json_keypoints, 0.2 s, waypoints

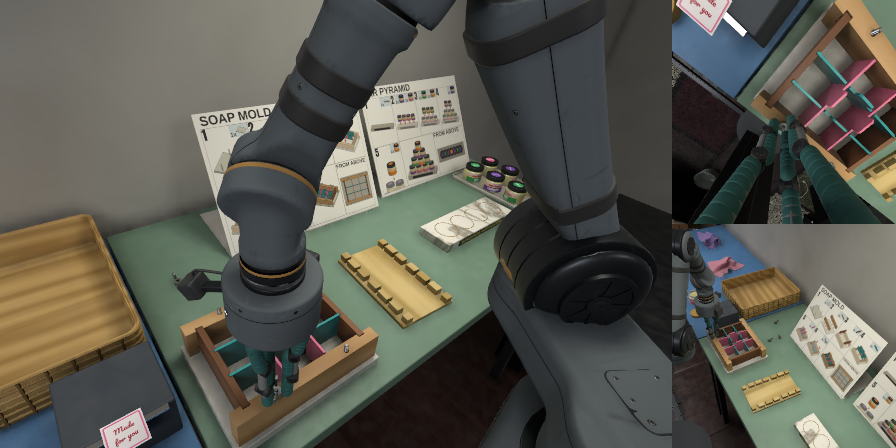R 384 76 84, 1 0 -100, 97 -25 1, 15. Base. Camera 163 255 539, 52 -64 -57, -74 -67 8
{"arm": {"points": [383.3, 76.2, 204.3, 367.1, 80.5, 84.2, 401.2, 71.5, 84.4]}, "base": [0.0, 0.0, 0.000]}

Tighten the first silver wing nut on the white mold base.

{"arm": {"points": [382.3, 75.2, 205.3, 355.9, 83.4, 85.2, 410.4, 68.5, 85.4]}}
